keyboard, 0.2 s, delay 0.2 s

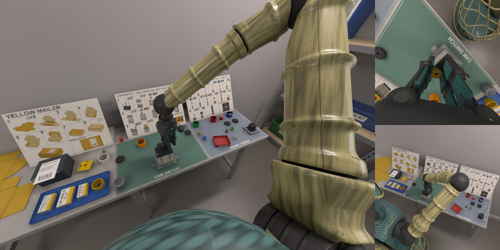R -94 503 427, 0 100 -1, -63 -1 -78, 23. Base. Camera 638, 0 66 75, 100 0 0

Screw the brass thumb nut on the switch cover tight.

> d2 w4 q23 z15
